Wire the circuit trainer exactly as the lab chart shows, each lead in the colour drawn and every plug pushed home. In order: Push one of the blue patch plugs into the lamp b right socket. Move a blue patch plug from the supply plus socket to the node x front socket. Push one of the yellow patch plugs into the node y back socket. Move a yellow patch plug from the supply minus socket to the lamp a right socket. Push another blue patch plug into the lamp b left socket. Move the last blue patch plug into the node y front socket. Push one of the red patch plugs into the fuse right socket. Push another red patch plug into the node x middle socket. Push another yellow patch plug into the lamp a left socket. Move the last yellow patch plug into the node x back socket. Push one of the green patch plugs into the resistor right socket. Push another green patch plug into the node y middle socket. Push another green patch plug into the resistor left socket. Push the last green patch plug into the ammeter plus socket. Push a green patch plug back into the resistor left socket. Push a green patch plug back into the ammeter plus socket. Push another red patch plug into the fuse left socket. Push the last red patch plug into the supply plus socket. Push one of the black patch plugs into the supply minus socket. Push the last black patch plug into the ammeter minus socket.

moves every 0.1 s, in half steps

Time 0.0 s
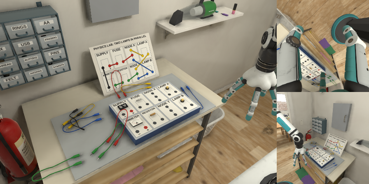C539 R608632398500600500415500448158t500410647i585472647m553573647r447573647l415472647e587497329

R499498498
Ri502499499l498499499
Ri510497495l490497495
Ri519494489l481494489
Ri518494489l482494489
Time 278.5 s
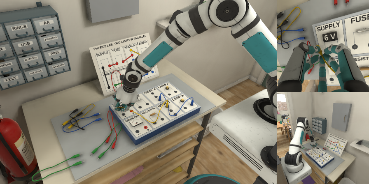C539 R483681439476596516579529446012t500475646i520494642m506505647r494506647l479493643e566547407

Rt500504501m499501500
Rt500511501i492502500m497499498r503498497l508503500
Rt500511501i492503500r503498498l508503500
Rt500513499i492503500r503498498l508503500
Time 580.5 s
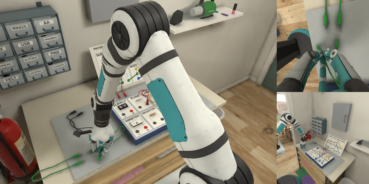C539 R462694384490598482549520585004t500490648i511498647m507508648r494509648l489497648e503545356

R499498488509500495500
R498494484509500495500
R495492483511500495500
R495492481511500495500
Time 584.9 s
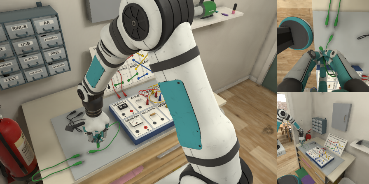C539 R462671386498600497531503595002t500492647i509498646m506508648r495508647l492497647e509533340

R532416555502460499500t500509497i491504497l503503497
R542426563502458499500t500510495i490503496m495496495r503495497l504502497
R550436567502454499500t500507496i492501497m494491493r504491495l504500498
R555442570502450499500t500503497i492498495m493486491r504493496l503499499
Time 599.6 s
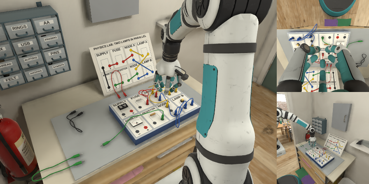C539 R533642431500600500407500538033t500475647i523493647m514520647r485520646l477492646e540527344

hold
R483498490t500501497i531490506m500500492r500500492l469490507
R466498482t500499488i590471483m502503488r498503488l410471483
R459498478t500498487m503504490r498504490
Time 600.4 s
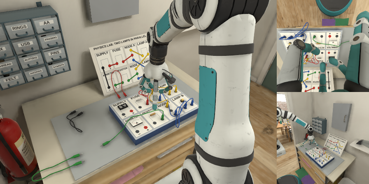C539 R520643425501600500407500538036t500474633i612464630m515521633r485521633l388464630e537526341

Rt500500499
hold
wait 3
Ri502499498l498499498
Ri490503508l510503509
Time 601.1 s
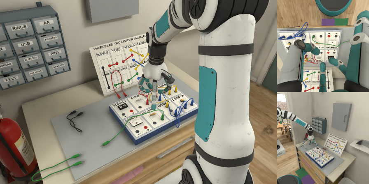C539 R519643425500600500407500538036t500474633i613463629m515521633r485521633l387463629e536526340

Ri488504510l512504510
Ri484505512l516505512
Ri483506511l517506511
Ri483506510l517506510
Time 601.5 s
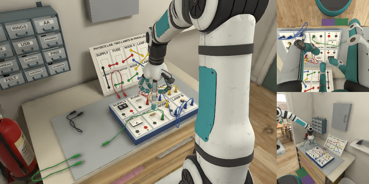C539 R519643425500600500407500538036t500474633i597468641m515521633r485521633l403468641e536526340

Ri482506509l518506509
Ri482506507l518506507
Ri481506506l519506506
Ri481506505l519506505
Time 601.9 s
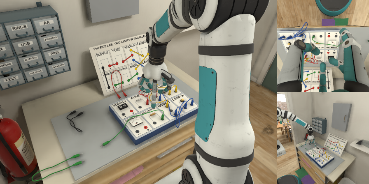C539 R519643425500600500407500538036t500474633i576476651m515521633r485521633l424475651e536526340

Ri481506504l519506504
Ri482506502l518506502
R497498497l513504501
R478498487499510502500i491503500l509503500
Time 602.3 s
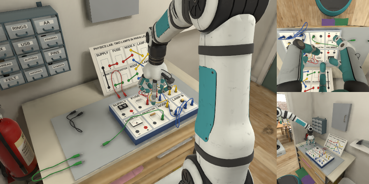C539 R519643425500600500407500538035t500475633i555482655m515521633r485521633l445482655e536526340

R452498476499522502500i493502499l507502499
R431498467497536503500i494502499l506502499
R417498461495548505500i494502499l505502499
R412498458493558506500i495502498l505502498
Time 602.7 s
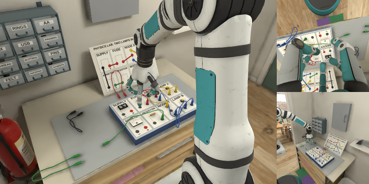C539 R505643419498600498420499560036t500474633i548485654m515521633r485521633l452485654e533525338

R412498458491564507500i495502498l505502498
R414498459491566507500i495501498l505501498
R419500462489568507500i495501498l505501498
R423506463487568506500i495501497l505502497
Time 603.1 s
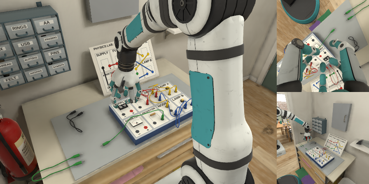C539 R486643410492600494457502590036t500474633i541487651m515521633r485521633l459486651e529525336

R426514466487568504500i495502497l505502497
R433528469487566504500i495502497l505502497
R443544472487566504500i495502497l505501497
R457562479484568502500
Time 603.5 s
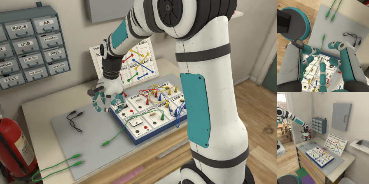C539 R471649403487599490505511599036t500474633i535489648m515521633r485521633l465489648e523528339

R471576485484568500500
R488588493484566500500
R499596496484564500500
R504600499484562500500
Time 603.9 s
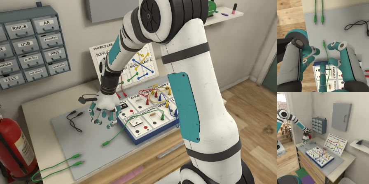C539 R466667401481597485551522583036t500474633i533489646m515521633r485521633l467489646e517534349

R504602501485558498500
R504594501487546499500
R504582499492532500500
R504566499496516499500
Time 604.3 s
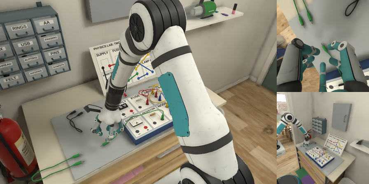C539 R466688401477596483576529558036t500474633i533489646m515521633r485521633l467489646e511545361

R504550499
R502528499
hold
hold
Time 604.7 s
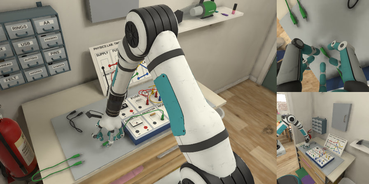C539 R466695401477596483578529556036t500474633i533489646m515521633r485521633l467489646e509549365

hold
hold
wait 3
R501502504501492502500
R502504508501486502500
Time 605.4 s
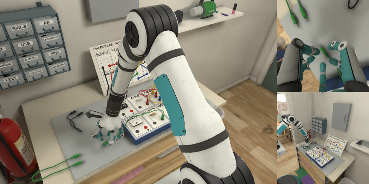C539 R466695402477596483576529558036t500474633i533489646m515521633r485521633l467489646e509550365

R502504506500488500500
hold
hold
hold
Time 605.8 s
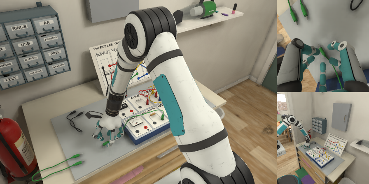C539 R466696402478596481573529562036t500474633i532489646m515521633r485521633l468489646e509551366

Ri498500500l502501500
hold
Ri496501499l504501499
Ri496501499l504501499
Ri496502499l504501499
Ri496502499l504501499
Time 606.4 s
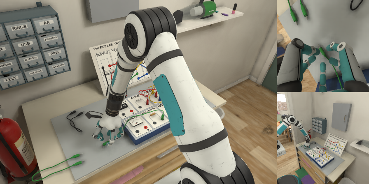C539 R466696402478596481573529562036t500474633i528491645m515521633r485521633l472490646e509551366

Ri496501499l504502499
Ri496501499l504502499
Ri496501498l504502498
Ri496501498l504501498
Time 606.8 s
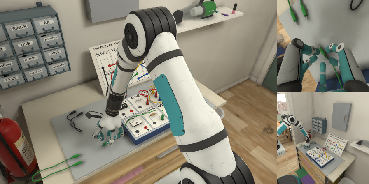C539 R466696402478596481573529562036t500474633i524492644m515521633r485521633l476492644e509551366

Ri496501498l504501498
Ri496501498l504501498
R502500499
R502508499i498501499l503501499
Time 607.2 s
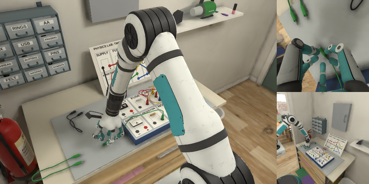C539 R466696402478596481573529562036t500474633i520493642m515521633r485521633l480494642e509551366

R502516499i498501499
R502520499l502501499
R502518499i498501499l502501499
R504514499l502501499
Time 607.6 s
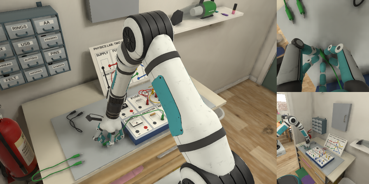C539 R466700402478596481573529562036t500474633i518494641m515521633r485521633l482494641e507554368

R504508499i498501500
R502502499l502500499
R500500500i498501500
R502500499i498501499l502500500
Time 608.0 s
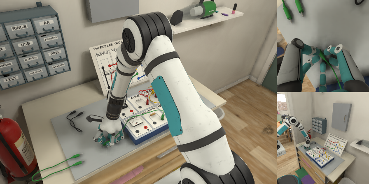C539 R466702402478596481573529562036t500474633i516495641m515521633r485521633l484495640e507555368

R502500499i497501499l502501500
R502500499
R502500499i498501499l502501499
Ri498501499l502501499
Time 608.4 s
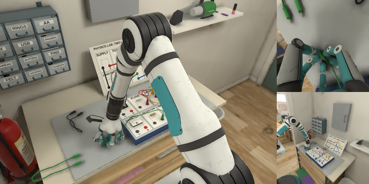C539 R466702402478596481573529562036t500474633i514496640m515521633r485521633l486496640e507555369

R502500499i497501499l502501499
Rl502501499
Ri498500499l502501499
Ri497500499l502500499
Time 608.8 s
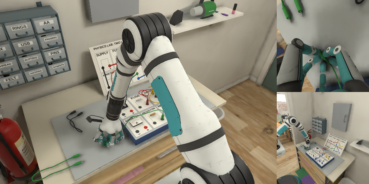C539 R466702402478596481573529562036t500474633i512496639m515521633r485521633l487496640e507555369

Ri497500498l503500499
hold
hold
R502502499
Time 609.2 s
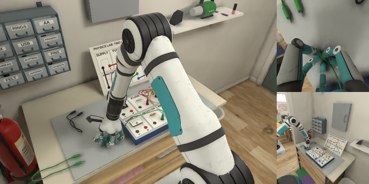C539 R466702402478596481573529562036t500474633i511496639m515521633r485521633l488496640e507555369

R502504499
R502504499
R504504499i499500500
hold
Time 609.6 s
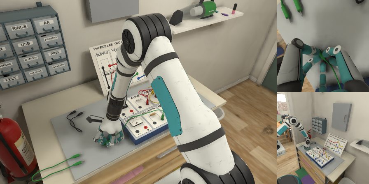C539 R466703403478596481573529562036t500474633i511496639m515521633r485521633l488495639e507556369

Rl502501499
hold
hold
Ri490504496l510504496
Ri489504495l511504495
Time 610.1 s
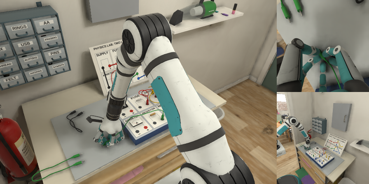C539 R466703403478596481573529562036t500474633i511496639m515521633r485521633l489496639e507556369

hold
hold
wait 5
R502496499
R504486499
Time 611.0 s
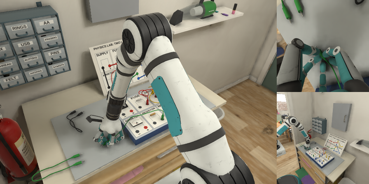C539 R466702403478596481573529562036t500474633i510498640m515521633r485521633l489498640e507555369

R504472499
R502458499
R501452498
R501454498
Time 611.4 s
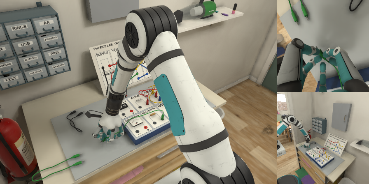C539 R466694402478596482573529562036t500474633i510499640m515521633r485521633l489498640e509550365

R502470499
hold
hold
hold
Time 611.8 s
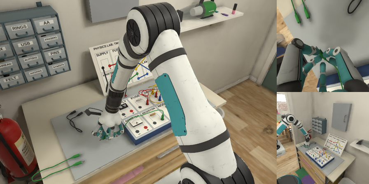C539 R466691402478596481573529562036t500474633i510499640m515521633r485521633l489498640e510548364

Rm495494502r505494502
Rm501501504r499501504
Rm502503504r498502504
Rm504506505r495506505
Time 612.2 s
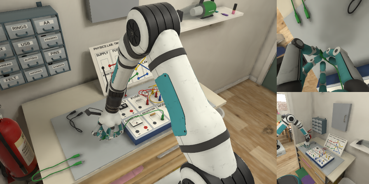C539 R466691402478596481573529562036t500474633i510499640m516521637r485521636l489498640e510548364

Rm503505505r496505505
Rm503504504r497504504
Rm503504504r498504504
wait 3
Rm503504504r497504504
hold
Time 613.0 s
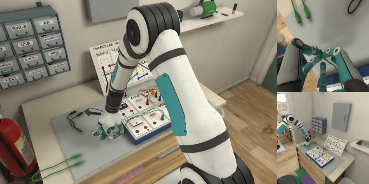C539 R466691402478596481573529562048t500474633i510499640m521528644r480528644l489498640e510548364

hold
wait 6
Rm495494502r504493502
hold
Rm495494502r505493502
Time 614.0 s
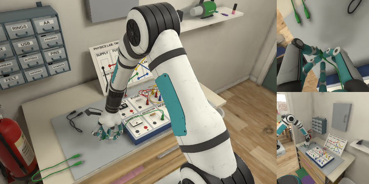C539 R466691402478596481573529562047t500474633i510499640m520528649r480528648l489498640e510548364

Rm496493501r505494501
Rm496493501r505494501
Rm496493501r505493501
Rm495494500r505493500
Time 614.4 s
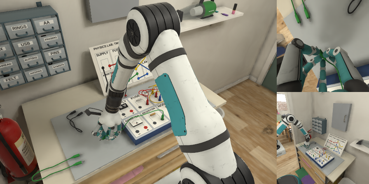C539 R466691402478596481573529562036t500474633i510499640m516521650r485521650l489498640e510548364

hold
hold
Rm494492498r506491498
Rm494491498r506491497
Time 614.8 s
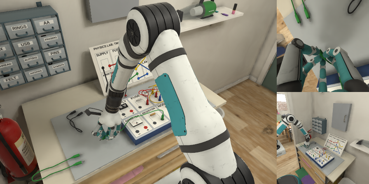C539 R466691402478596481573529562027t500474633i510499640m512516650r489515650l489498640e510548364

Rm494491497r506491497
Rm496494497r505494497
Rm494491495r507491495
Rm492489494r509489493
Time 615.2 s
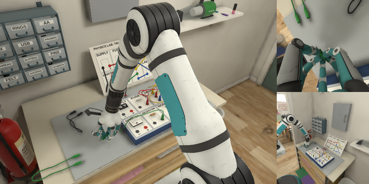C539 R466691402478596481573529562018t500474633i510498640m508510648r492510649l489497640e510548364

hold
hold
Rm496496497r504497497
Rm493495495r507496496
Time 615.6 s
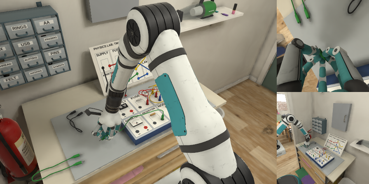C539 R466691402478596481573529562016t500474632i511496640m507508648r493508648l489495641e510548364

Rm492494494r509495494
Rm490493493r511493492
Rt500499507i505498499m489491492r512491492l494498499
Rt500509505i508498500m487489490r514490490l492498500
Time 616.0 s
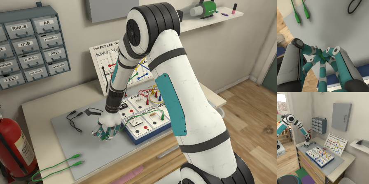C539 R466691402478596481573529562016t500474633i511496640m507509648r493509648l489496641e510548364

Rt500510505i508498500m487489490l492498500
Rt500510503i510498501m493496496r507496496l491498500
Rt500506505i506499502m498502501r502502501l496499502
Rt500510503i502499502m499504502r501503502l499500502
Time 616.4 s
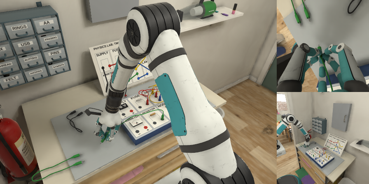C539 R466691402478596481573529562004t500482641i520494640m505502645r495503645l480493640e510548364

Rt500510502i499500502r501502501
Rt500505503m498502500r502501500
Rt500493507l501500500
Rt500483507r504497497
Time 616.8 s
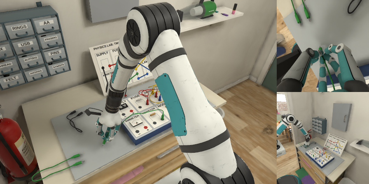C539 R466691402478596481573529562005t500488647i521493643m506506647r493508648l480493642e510548364

Rt500481504
Rt500492499i499500501r502499499l501500501
Rt500502496i498501502l502501502
Rt500507497i496501502l504502502
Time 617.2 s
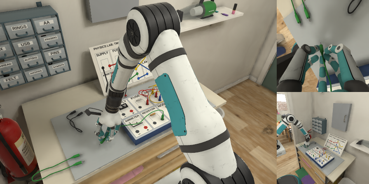C539 R466691402478596481573529562014t500474649i520493644m507506647r493507647l481493643e510548364

Rt500505498i497501502l503501502
Rt500503499i498501502r502499499l501500502
Rt500503499i498501502r501501499l503501501
Rt500513499i492503500m497499499r503498498l508503500
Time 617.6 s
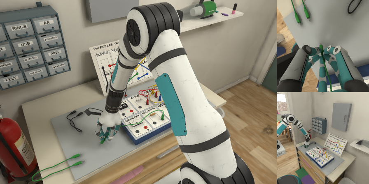C539 R466691402478596481573529562010t500480647i517494646m507506647r493507648l483494646e510548364

Rt500513499
Rt500511499i492502499l508503499
Rt500507498i492503498l507502499
Rt500505498i493502498
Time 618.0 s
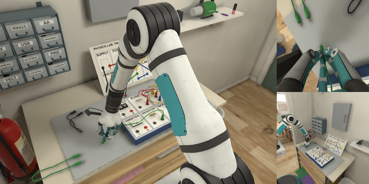C539 R466691402478596481573529562003t500490647i512496648m505507647r494508648l488497647e510548364

Rt500504498
Rt500503498l505501498
Rm499497498r504495497l507501497
Rr505493495l510502495
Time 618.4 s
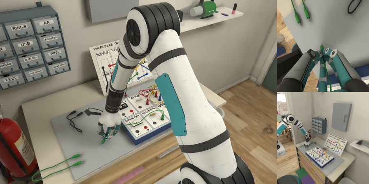C539 R466691402478596481573529562003t500491647i512497648m505508647r494508647l491497647e510548364

Rr503495497l513503494
Rl514503492
Rr502497498l511503494
Ri494502497m496495497r501497498l504501497
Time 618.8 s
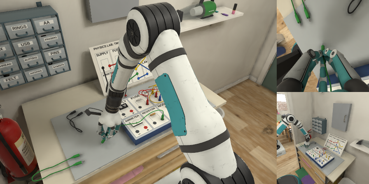C539 R466691402478596481573529562003t500490647i510497647m506508647r496508647l493498647e510548364

Ri490503495m494493495l502501498
Ri487504493m493491493r501497498
Ri490503494m492489492
Ri495501497m491487490r502497498l505501497
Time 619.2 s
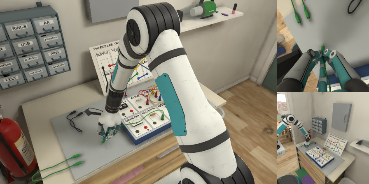C539 R466691402478596481573529562002t500491647i508498647m504507647r494507647l491497647e510548364

R499504498503500497500t500504498i496501498m491486489l508502495
R495508495506500492500i497501498m499498499r503498499l504502498
R492508494508500492500t500507497i495502497l507504496
R492510494508500492500t500510496i494502496m499497499r505497498l510505495
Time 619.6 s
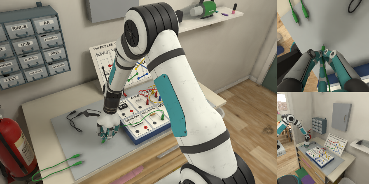C539 R465692402482597485574524563002t500492646i508498646m504508647r494508647l491497647e508548362

R490510492506500490500t500511495i492502495m499494497r507494496l512505493
R487510491508500490500t500511494i491501495m498490495r509490493l513503493
R483508490508500492500t500510493i489499495m497486493r510487491l515502492
R482506488508500492500
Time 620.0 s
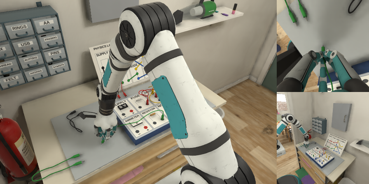C539 R464692402488599490576516564002t500495646i508500645m505509647r494510648l492500646e506547360

R482506488508500492500
R484506488506500490500
R484508488506500490500t500500499i496499498m494495496r502492495l503498498
R485508490506500492500i494499496m491493494r502489493l503497497
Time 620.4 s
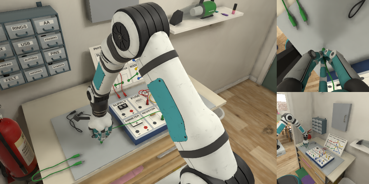C539 R460691400495600496576506564002t500493646i508498647m507507647r496508647l493499646e502546356

R492508492505500495500i492500495m488492492r502488493l504497497
Rt500505497i490503493m486491491r504487492l507499495
Rt500509496i489506493m486492491r506487492l510503494
Rt500513494i488508492r509489492l512506494
